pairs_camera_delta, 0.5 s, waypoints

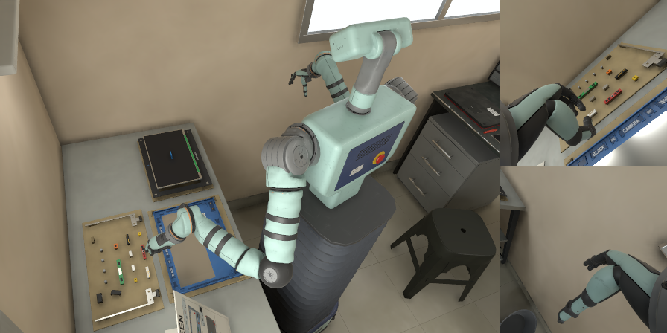R 209 -341 1626, -9 68 73, -59 -63 51, 81, tips 13 -10 103, 18 89 104, 3 90 105. L -291 271 1203, -13 59 80, 92 -22 31, 5, tips 15 -26 91, 15 -52 92, 5 -37 63. Base. Camera 2005, 9 -67 -73

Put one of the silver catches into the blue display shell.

R: position x=+0 y=+0 z=+0 | L: position x=-83 y=+56 z=+14 rotation rx=+8.8 ry=-2.0 rz=+3.9 grip=+1 thumb thumb_x=+0 thumb_y=+0 thumb_z=+0 index index_x=+0 index_y=+0 index_z=+0 middle middle_x=+0 middle_y=+0 middle_z=+1 | base forward=+0 left=+0 turn_left=+0.0
